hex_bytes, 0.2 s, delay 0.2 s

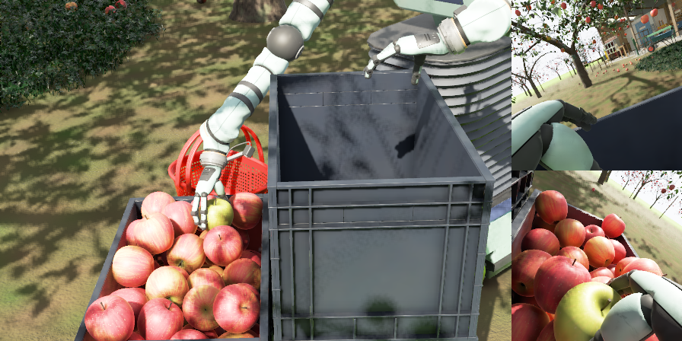R -128 776 1364, 19 97 -15, -61 0 -80, 80, tips 13 -9 104, 18 88 105, 3 80 105. L 235 405 1214, -38 86 35, 92 31 22, 81, tips 13 10 103, 18 -89 104, 3 -89 105. Camera 1104, -2 44 90, 100 5 0

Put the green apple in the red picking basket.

8207FF76C8008008003028008008008008008008008008007FC7FD804800800800000800800800800800800800800800
